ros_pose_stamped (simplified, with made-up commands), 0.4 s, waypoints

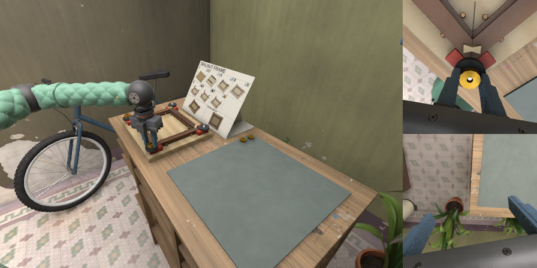R 677 -419 483, 0 0 -100, 0 100 0, 110. L 634 238 72, 0 0 -100, 34 -94 0, 29. Base. Camera 284 -330 519, 64 55 -54, 64 -77 -3
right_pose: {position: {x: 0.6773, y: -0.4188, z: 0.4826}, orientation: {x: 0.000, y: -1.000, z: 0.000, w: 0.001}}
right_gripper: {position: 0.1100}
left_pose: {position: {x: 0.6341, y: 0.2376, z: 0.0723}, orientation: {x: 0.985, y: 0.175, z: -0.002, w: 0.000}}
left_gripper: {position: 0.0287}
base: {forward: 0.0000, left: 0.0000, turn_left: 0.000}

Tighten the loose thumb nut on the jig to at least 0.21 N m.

right_pose: {position: {x: 0.6775, y: -0.4186, z: 0.4826}, orientation: {x: 0.000, y: -1.000, z: 0.000, w: 0.001}}
left_pose: {position: {x: 0.6347, y: 0.2379, z: 0.0722}, orientation: {x: 0.964, y: -0.265, z: -0.003, w: -0.001}}
left_gripper: {position: 0.0001}
